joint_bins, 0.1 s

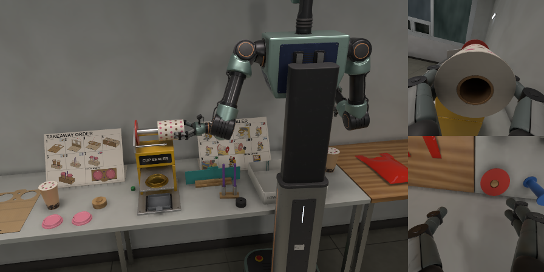R joints -6 9 116 1 -92 -99, 449 -298 1020, 31 -12 -94, -17 97 -18, 107, tips 0 -63 145, 12 62 147, -12 62 147. L joints -32 19 104 -72 -102 -151, 199 560 1091, -11 99 5, 98 10 18, 91, tips 0 54 146, 12 -54 147, -12 -55 146. Torso joints 931. Base. Camera -1356 439 1760, 91 -1 -42, -3 -100 -3

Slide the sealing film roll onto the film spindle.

128 128 128 128 128 128 218 128 128 128 128 128 128 128 128 128 127 138 125 139 127 133 156 128 128 128 128 128 128 128 128 128 128 128 128 128
